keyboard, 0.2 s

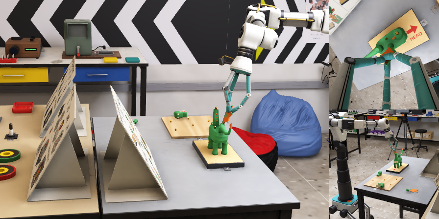R 259 522 1727, -23 94 -26, 77 34 54, 0, tips 0 -1 196, 6 -2 198, -1 10 197. Base. Camera 709, 1 29 96, 100 -3 0

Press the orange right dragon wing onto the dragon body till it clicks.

> z54 middle -1 -1 0
